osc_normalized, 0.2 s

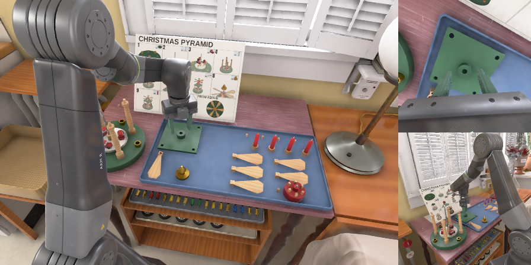R 545 102 55, 0 1 -100, 81 -59 0, 52. Base. Camera 61 -282 643, 60 38 -70, 54 -84 1

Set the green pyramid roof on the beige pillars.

[-0.004, -0.001, -0.012, 0.000, 0.000, 0.000, 0.06, 0.000, 0.000, 0.000]
